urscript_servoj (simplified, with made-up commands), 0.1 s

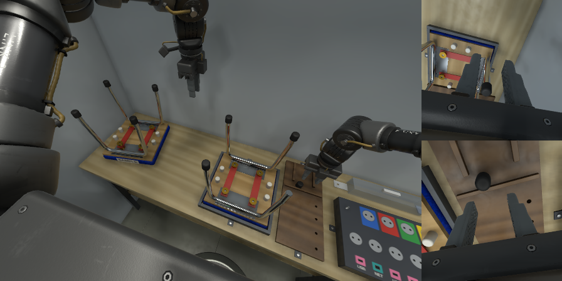R joints 90 24 -126 78 -55 7 -28, 576 -264 112, -1 0 -100, -10 -99 0, 40. L joints 123 21 -126 81 -71 34 -125, 602 250 410, 0 -1 -100, 100 -2 0, 29. Torso joints 821. Base. Camera 124 25 753, 61 21 -76, 32 -95 0
right: servoj([1.5662, 0.4178, -2.1934, 1.3616, -0.9603, 0.1240, -0.4879])
right: rq_move(161)
left: servoj([2.1391, 0.3635, -2.2056, 1.4067, -1.2467, 0.5877, -2.1869])
left: rq_move(187)
set_torso([0.821])
set_base([0.000, 0.000, 0.0000])

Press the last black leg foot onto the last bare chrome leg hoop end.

right: servoj([1.5012, 0.3630, -2.2061, 1.2601, -0.9167, 0.1263, -0.5484])
left: servoj([2.1396, 0.3646, -2.2049, 1.4084, -1.2470, 0.5879, -2.1863])
